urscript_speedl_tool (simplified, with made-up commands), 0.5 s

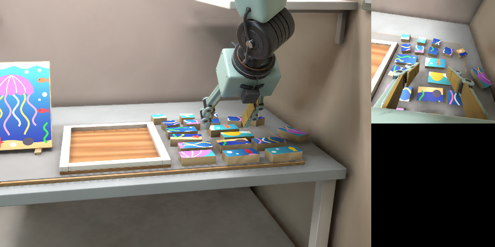R 114 352 1119, -13 74 66, 98 0 19, 92. Base. Camera 1164, 1 31 95, 100 -2 0

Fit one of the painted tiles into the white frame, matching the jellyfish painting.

speedl(in_tool([-0.013, 0.027, -0.002, 0.00, 0.00, 0.00]), a=5)
rq_move(122)
set_base([0.000, 0.000, 0.000])
